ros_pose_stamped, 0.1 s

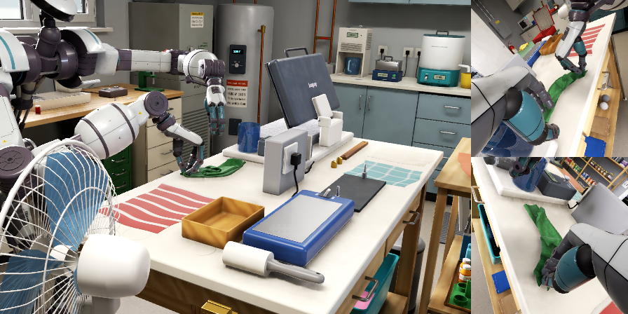R 702 42 902, 1 0 -100, 79 61 1, 0, tips 21 45 154, 29 60 154, 6 59 153. L 666 269 989, 10 -10 -99, -68 72 -14, 34, tips 21 -31 154, 30 -86 155, 6 -86 154. Base. Camera 1574 -1301 1417, -44 85 -28, 88 47 4
right_pose: {position: {x: 0.7022, y: 0.0417, z: 0.9017}, orientation: {x: 0.441, y: 0.897, z: 0.003, w: 0.003}}
right_gripper: {position: 0.0000}
right_thumb: {thumb_x: 0.0207, thumb_y: 0.0454, thumb_z: 0.1539}
right_index: {index_x: 0.0291, index_y: 0.0603, index_z: 0.1541}
right_middle: {middle_x: 0.0056, middle_y: 0.0586, middle_z: 0.1534}
left_pose: {position: {x: 0.6661, y: 0.2694, z: 0.9887}, orientation: {x: -0.369, y: 0.927, z: -0.066, w: 0.025}}
left_gripper: {position: 0.0345}
left_thumb: {thumb_x: 0.0212, thumb_y: -0.0306, thumb_z: 0.1535}
left_index: {index_x: 0.0298, index_y: -0.0855, index_z: 0.1546}
left_middle: {middle_x: 0.0056, middle_y: -0.0855, middle_z: 0.1544}
base: {forward: 0.0000, left: 0.0000, turn_left: 0.000}

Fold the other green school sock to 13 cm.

right_pose: {position: {x: 0.7072, y: 0.0453, z: 0.9147}, orientation: {x: 0.441, y: 0.897, z: 0.006, w: 0.005}}
right_thumb: {thumb_x: 0.0248, thumb_y: 0.0777, thumb_z: 0.1404}
right_index: {index_x: 0.0287, index_y: 0.0406, index_z: 0.1446}
right_middle: {middle_x: 0.0067, middle_y: 0.0508, middle_z: 0.1486}
left_pose: {position: {x: 0.6668, y: 0.2696, z: 0.9884}, orientation: {x: -0.369, y: 0.927, z: -0.066, w: 0.025}}
left_gripper: {position: 0.0344}
left_thumb: {thumb_x: 0.0213, thumb_y: -0.0304, thumb_z: 0.1535}
left_index: {index_x: 0.0299, index_y: -0.0856, index_z: 0.1544}
left_middle: {middle_x: 0.0058, middle_y: -0.0865, middle_z: 0.1547}
base: {forward: 0.0002, left: 0.0000, turn_left: 0.000}
